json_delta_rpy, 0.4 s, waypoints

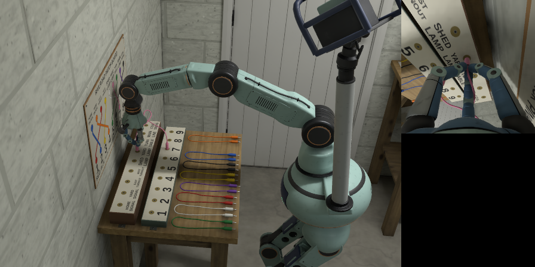R 651 -63 99, -2 -4 -100, 64 -77 2, 0, tips 0 -11 146, 5 6 146, -5 4 145. Base. Camera 269 1469 1239, 7 -82 -57, -100 -9 2

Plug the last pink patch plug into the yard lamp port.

{"arm": {"position": {"x": -0.9, "y": -0.7, "z": -14.7}, "rotation": {"roll": 0.1, "pitch": 0.2, "yaw": 0.0}, "grip": 0.01, "thumb": {"thumb_x": 0.0, "thumb_y": 13.2, "thumb_z": -7.3}, "index": {"index_x": -15.3, "index_y": -10.8, "index_z": -10.8}, "middle": {"middle_x": 14.5, "middle_y": -9.5, "middle_z": -10.3}}, "base": {"forward": -0.3, "left": 0.2, "turn_left": 0.0}}
